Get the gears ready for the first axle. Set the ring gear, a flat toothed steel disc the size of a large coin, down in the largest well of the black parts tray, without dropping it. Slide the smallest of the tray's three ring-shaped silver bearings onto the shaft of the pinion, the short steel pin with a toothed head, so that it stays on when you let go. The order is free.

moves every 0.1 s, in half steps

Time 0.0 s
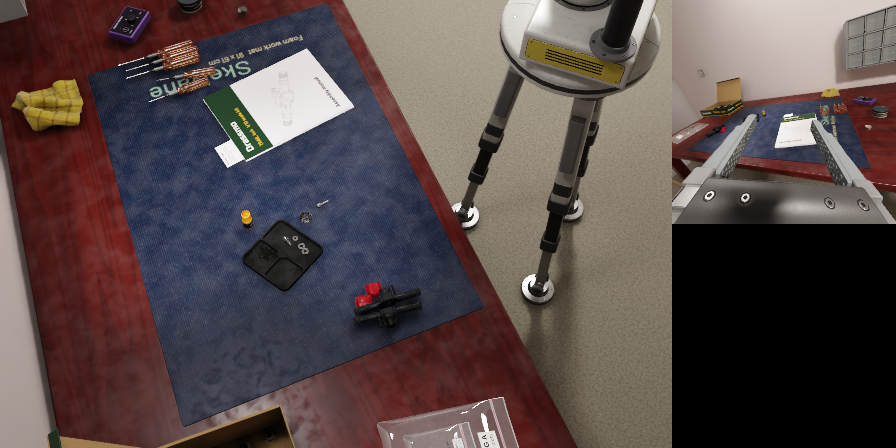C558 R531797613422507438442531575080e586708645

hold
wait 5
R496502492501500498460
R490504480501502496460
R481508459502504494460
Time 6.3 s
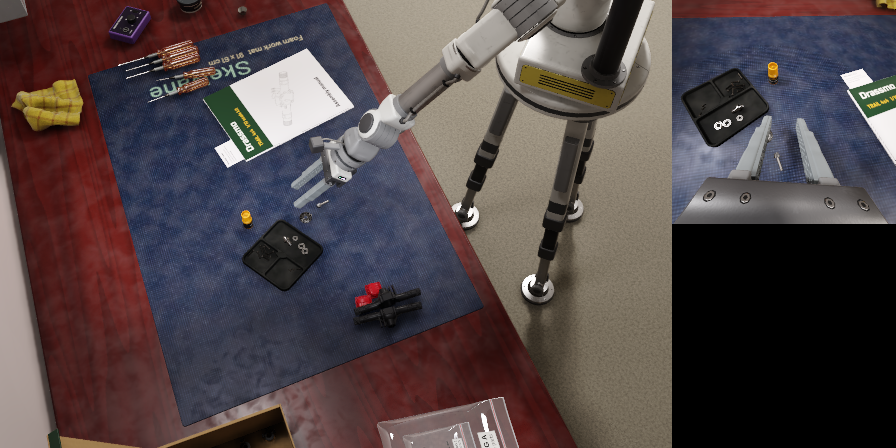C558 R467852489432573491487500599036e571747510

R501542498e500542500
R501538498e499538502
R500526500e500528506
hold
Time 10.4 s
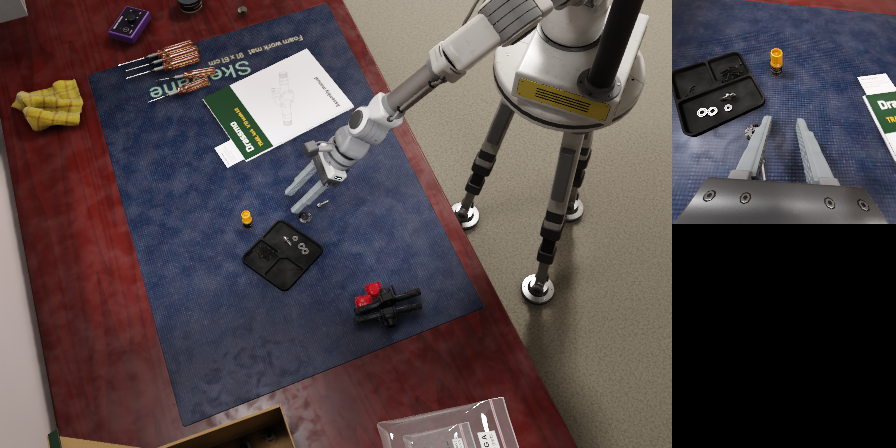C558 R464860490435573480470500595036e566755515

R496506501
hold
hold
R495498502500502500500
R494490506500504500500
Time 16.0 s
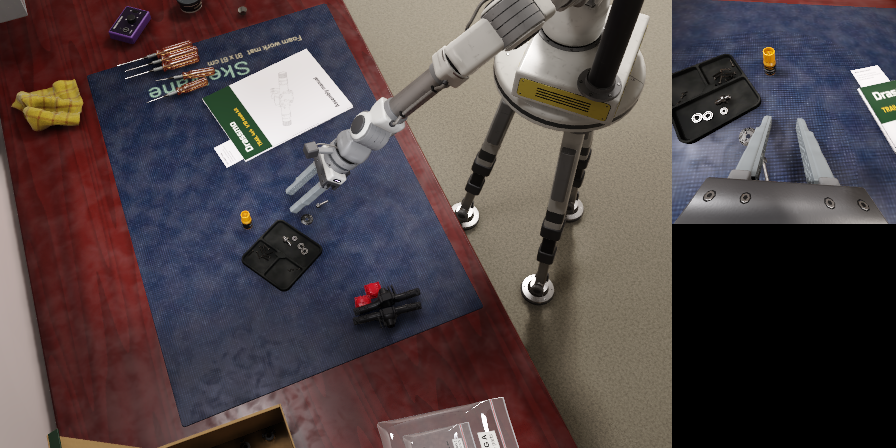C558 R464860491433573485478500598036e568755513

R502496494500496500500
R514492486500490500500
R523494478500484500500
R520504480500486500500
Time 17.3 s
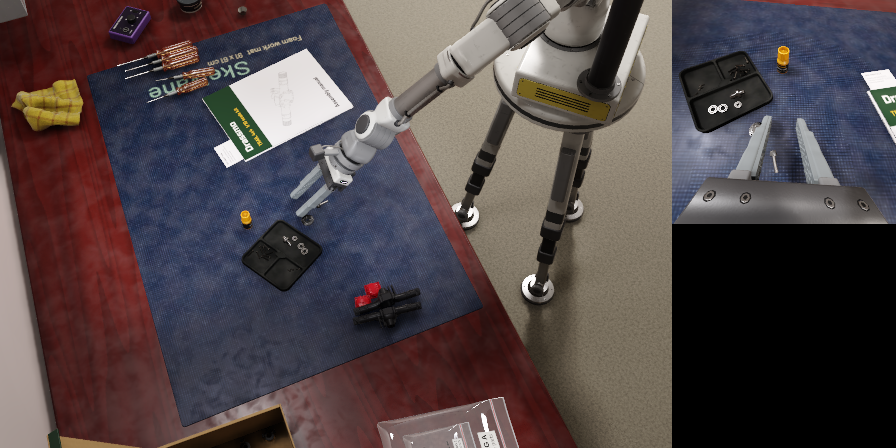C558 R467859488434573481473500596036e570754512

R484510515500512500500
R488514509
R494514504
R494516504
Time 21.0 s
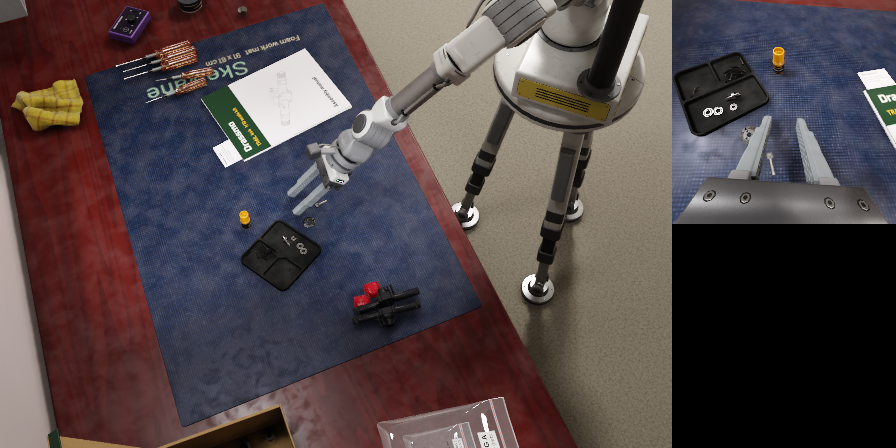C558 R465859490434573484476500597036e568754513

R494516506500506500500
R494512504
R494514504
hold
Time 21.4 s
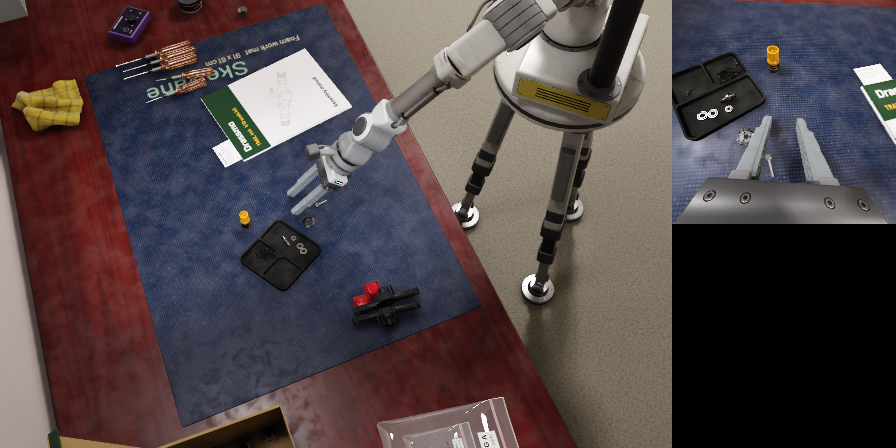C558 R465860490433573485478500598036e568756513

hold
R495508502500498500500
R498500499500494500500
R501496496501488498500
R508494490500482500500
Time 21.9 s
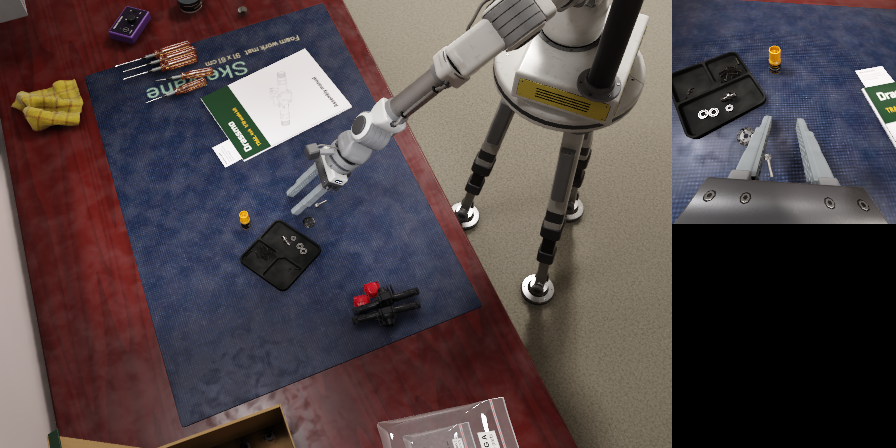C558 R465860490434573483475500597036e568755514

R514494486500476500500
R519498481500472500500
R514500486500474500500
R514506486500480500500
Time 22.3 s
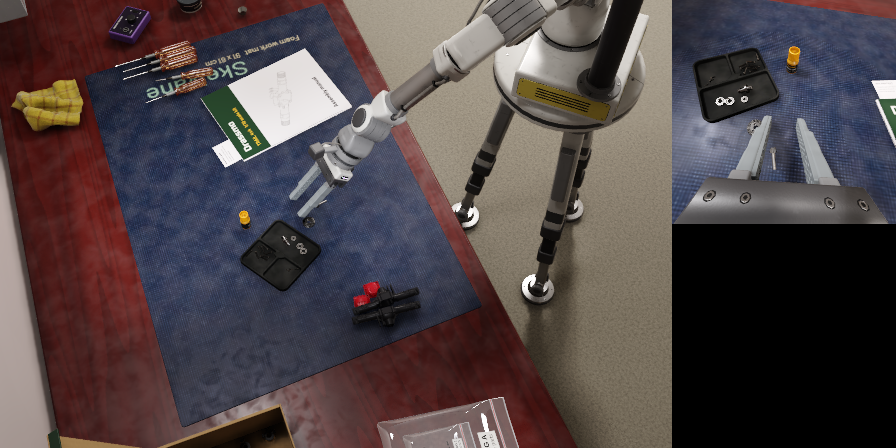C558 R468859487438573472459500591036e568753514

R506510489500488500500
R503516492
R503520492
hold
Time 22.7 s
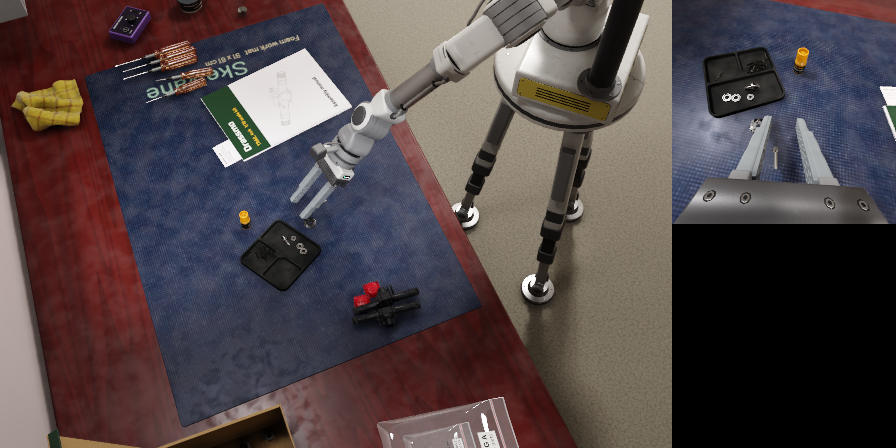C558 R468859486439572468454500589035e568754513

hold
R502514494503502499500
R501510496503506499500
R498506499503512499500
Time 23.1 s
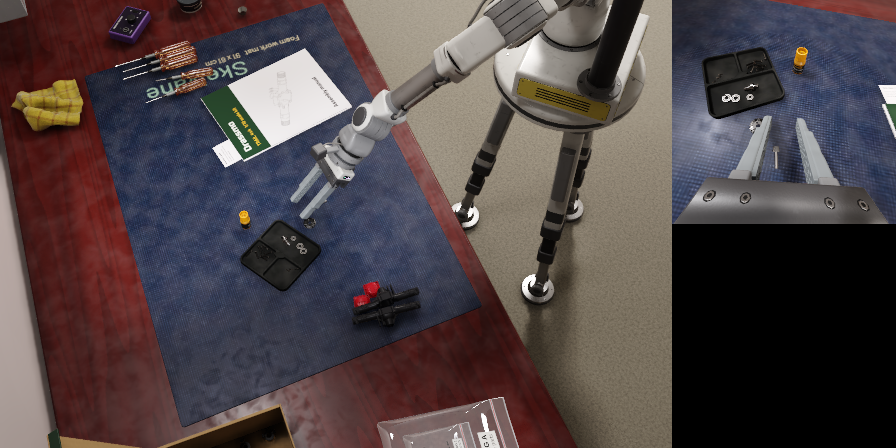C558 R468859486438572470456500590036e569754513

R494504504501518498500
R490502509501524498500
R488502515503528499500
R488504515502526501500
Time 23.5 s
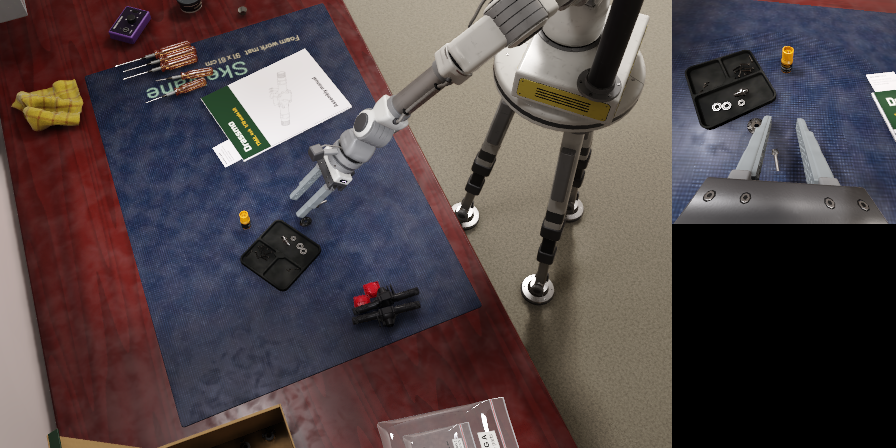C558 R467859488435573480471500596036e569754513

R489510513502522501500
R493512508
R494514504500506500500
R492516504500502500500
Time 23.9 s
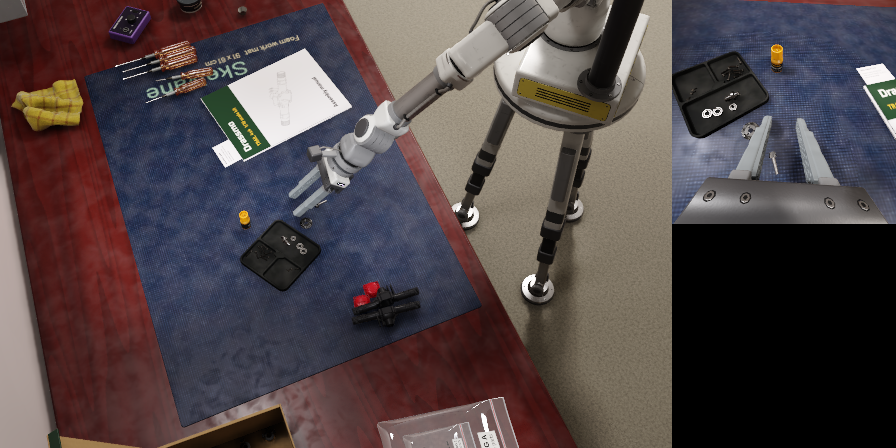C558 R466860489433573485478500598036e569756512

R493518502
hold
R495518502
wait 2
R492510504501498498500
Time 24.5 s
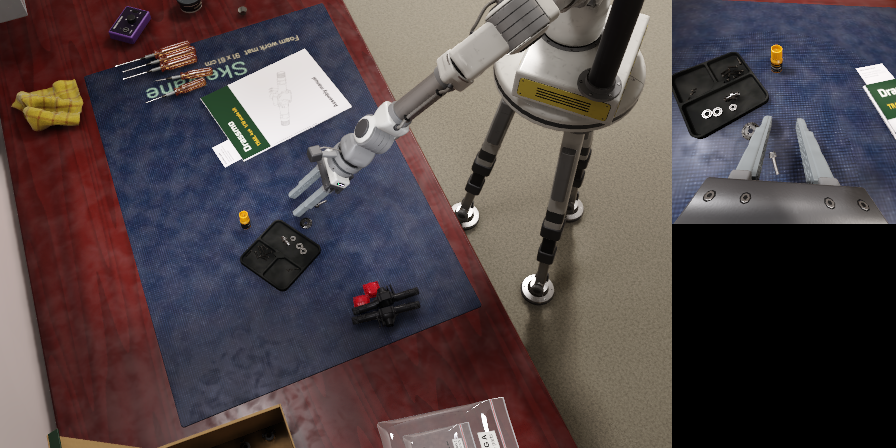C558 R465860489433573485478500598036e569756512

R492502505501496498500
R488498509500488500500
R488496510500480500500
R488498509500476500500
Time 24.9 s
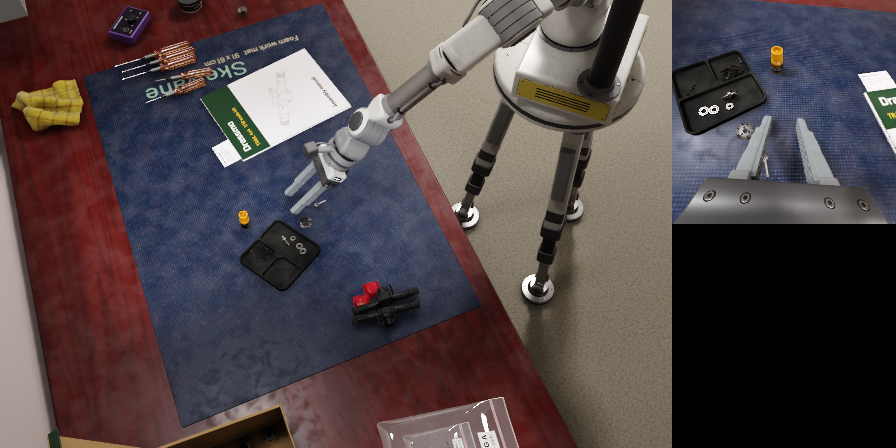C558 R464859490435573479469500595036e567755514

R491500507500480500500
R492510505500486500500
R492514504
R493516502
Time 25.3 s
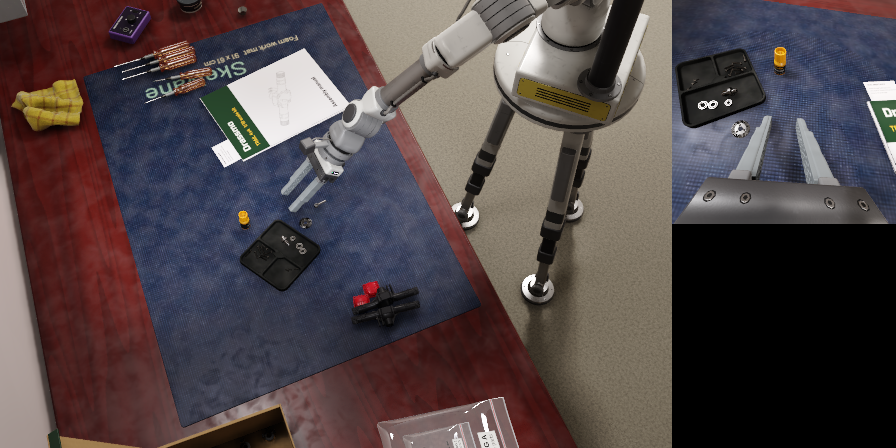C558 R462860491437573473461500592036e564755517

hold
R496518501
hold
hold
R496510499501498498500
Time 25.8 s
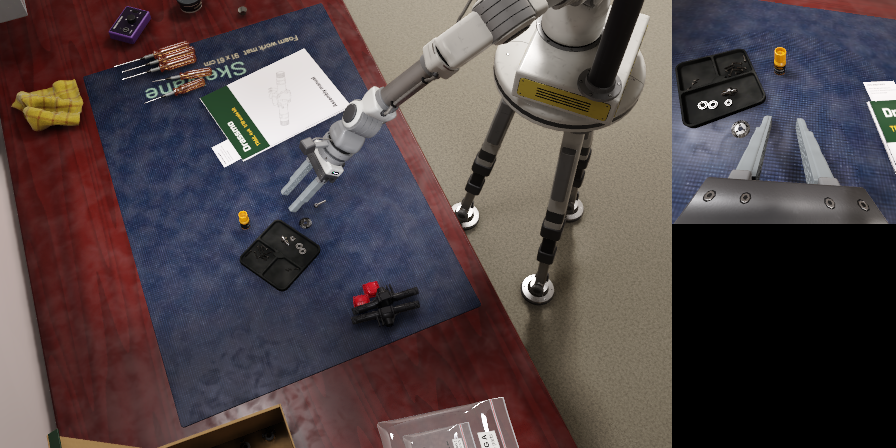C558 R462860491437573473461500592036e564755516

R499504497501494498500
R503500492500484500500
R507496486500476500500
R516496478500468500500
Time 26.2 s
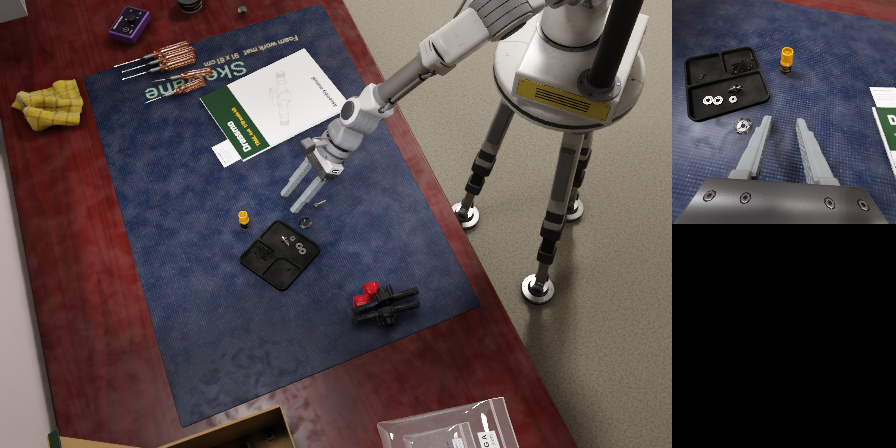C558 R463860490439573469455500589036e563754518

R519496477500466500500
R518500479500468500500
R512502485500472500500
R506510489500484500500
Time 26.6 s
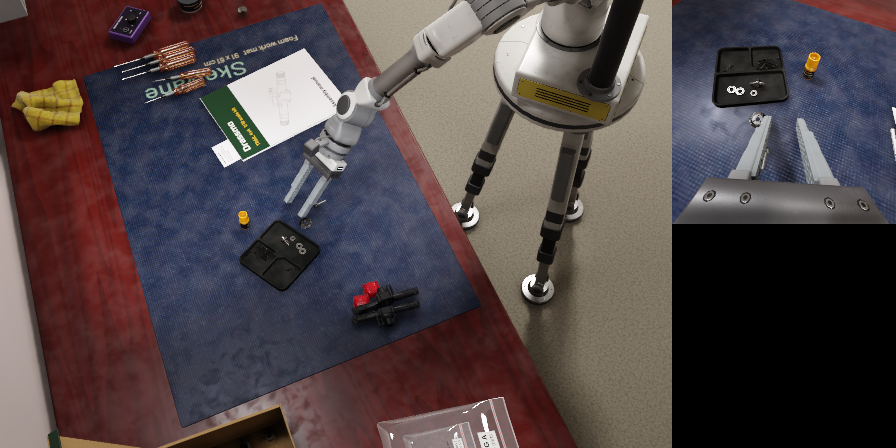C558 R466859486447573457436500577036e560753521

R506518489
R503520491
R503520492501498498500
hold
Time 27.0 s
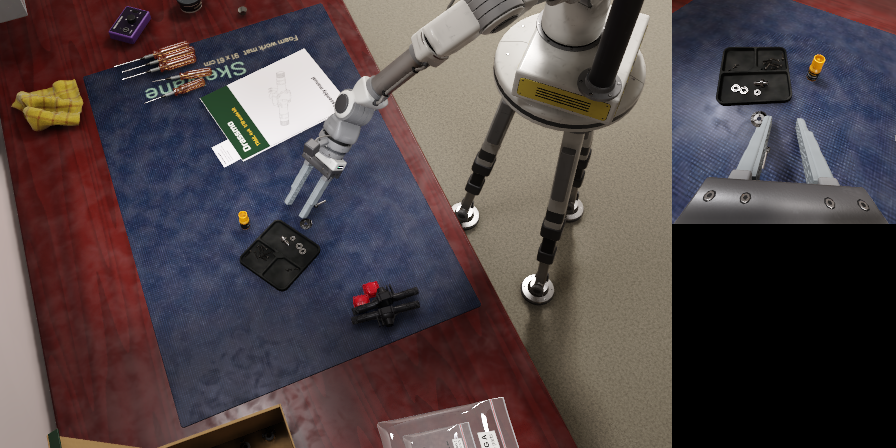C558 R466859486449572453432500574035e559754522

hold
R503520491503504499500
R503518491503508499500
R503512491504514499500
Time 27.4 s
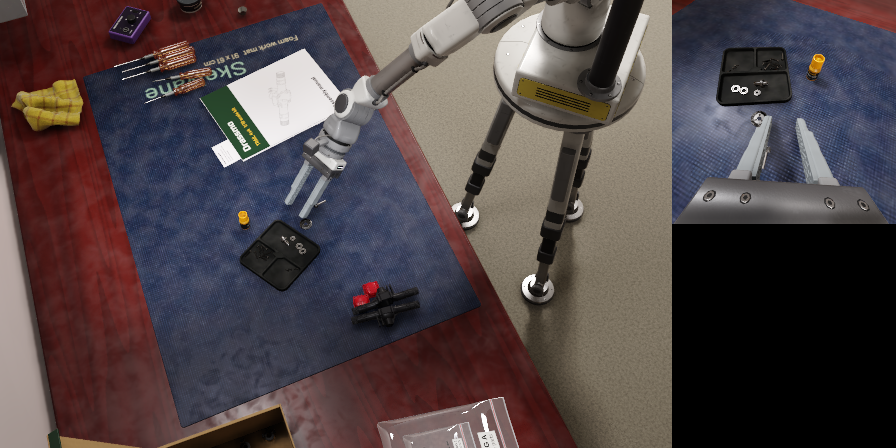C558 R466859486449572454434501575035e559754522

R504508489504520499500
R505504487502528501500
R505502485502534501500
R507502488502538501500
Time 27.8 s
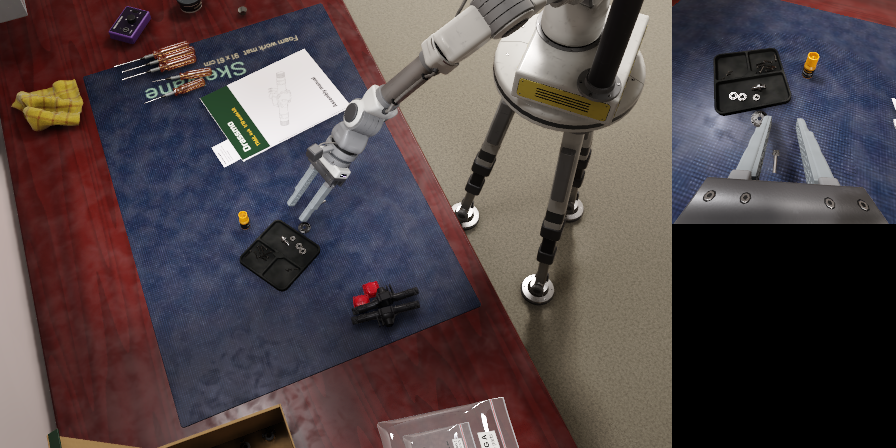C558 R467859484442573464447500585036e564753517

R505502491501540498500
R505502491500540500500
R505502491500540500500
R507502486502538501500
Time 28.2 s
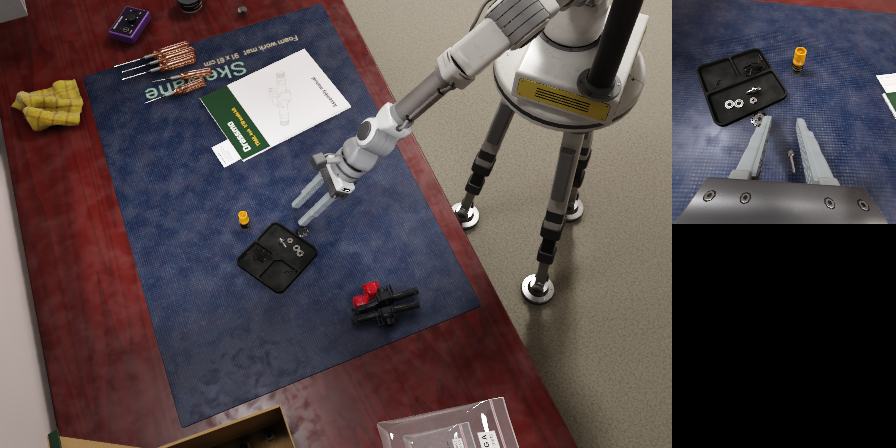C558 R468859482434573481472500596036e570755512

R507502486500538500500
R507502486500538500500
R509502488500538500500
R509502488501538498500e493520495
